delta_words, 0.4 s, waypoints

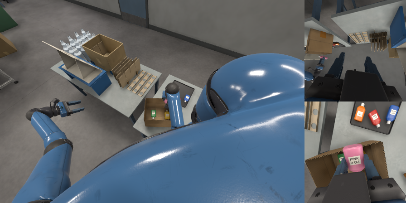R 121 700 395, 2 97 24, 100 0 -10, 45. L -533 680 329, 62 57 54, -58 -14 80, 56. Base. Head -30 62. Camera 946, 0 88 47, 100 0 0

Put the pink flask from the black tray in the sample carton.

R left 42 down 3 near 36 tipaway 2 ccw 4 close 10 L right 0 B500500500
